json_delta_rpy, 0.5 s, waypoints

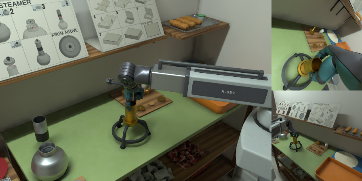R 632 136 983, -8 10 -99, 33 -93 -12, 44, tips 16 17 122, 24 76 123, 6 75 123, -8 28 65, -16 31 56. Base. Camera 21 998 1709, 48 -71 -52, -82 -58 3

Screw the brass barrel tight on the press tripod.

{"arm": {"position": {"x": -1.6, "y": 0.2, "z": -2.1}, "rotation": {"roll": -0.6, "pitch": 0.4, "yaw": -50.2}, "grip": 0.31, "thumb": {"thumb_x": 1.3, "thumb_y": 26.5, "thumb_z": -7.0}, "index": {"index_x": -1.6, "index_y": -13.6, "index_z": -1.9}, "middle": {"middle_x": -0.3, "middle_y": -14.3, "middle_z": -4.1}, "ring": {"ring_x": -0.3, "ring_y": 0.1, "ring_z": -1.4}, "little": {"little_x": 0.3, "little_y": -0.6, "little_z": 1.4}}, "base": {"forward": 0.0, "left": -0.1, "turn_left": 0.0}}
